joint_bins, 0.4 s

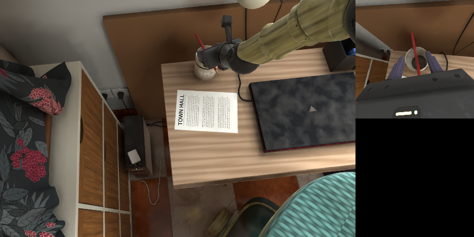R joints -60 58 13 100 28 -23 149, 317 602 141, 32 60 -74, 88 -47 0, 55. Torso joints 736. Camera -125 360 841, 27 24 -93, 63 -78 -2

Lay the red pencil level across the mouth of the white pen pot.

131 99 133 162 130 122 131 184 129
